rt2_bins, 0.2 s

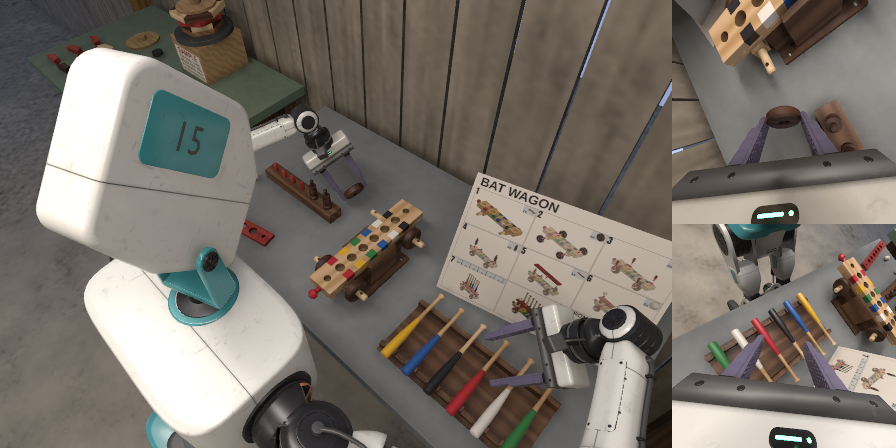R 413 -319 151, -24 53 -82, 70 68 24, 73. L 613 256 79, 22 -37 -90, -88 33 -35, 59. Base. Camera 2 -402 987, 41 50 -76, 71 -70 -9

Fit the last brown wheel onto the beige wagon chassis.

0 128 128 128 128 127 128 109 123 113 126 102 138 137 156 128 128 128
